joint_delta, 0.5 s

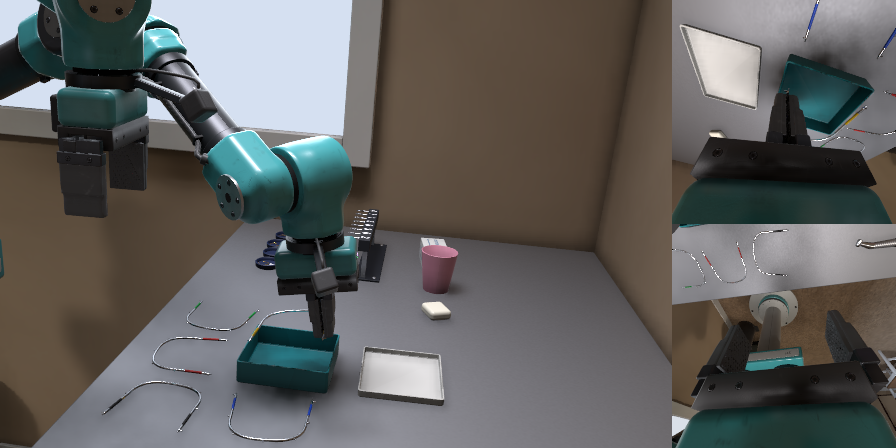R joints -15 21 111 -24 56 30, 546 -217 260, 0 0 -100, 0 -100 0, 94. L joints -28 68 63 -28 54 -45, 764 -97 77, 15 1 -99, -99 -1 -15, 2. Camera 815 -846 443, -6 95 -30, 99 8 6

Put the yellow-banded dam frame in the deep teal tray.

L498504506492485514498
